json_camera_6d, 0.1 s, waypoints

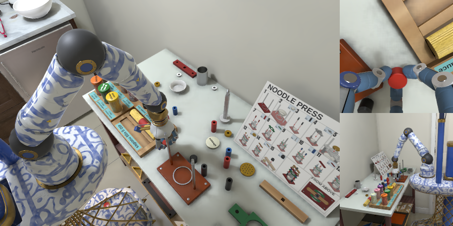R -18 123 980, 11 64 76, 43 -72 54, 18, tips 0 -15 146, 15 9 146, -15 9 146. Base. Camera 878, -10 -63 -77
{"arm": {"position": [-0.018, 0.123, 0.980], "rotation": [-0.898, -0.262, 0.354, 0.426, -0.724, 0.543], "gripper": 0.018, "thumb": [0.000, -0.015, 0.146], "index": [0.015, 0.009, 0.146], "middle": [-0.015, 0.009, 0.146]}, "base": [0.000, 0.000, 0.000]}

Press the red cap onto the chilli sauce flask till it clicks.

{"arm": {"position": [-0.024, 0.057, 0.964], "rotation": [-0.900, -0.263, 0.349, 0.423, -0.722, 0.547], "gripper": 0.004, "thumb": [0.000, 0.008, 0.131], "index": [-0.014, -0.008, 0.124], "middle": [0.014, -0.008, 0.124]}, "base": [-0.001, 0.000, 0.000]}
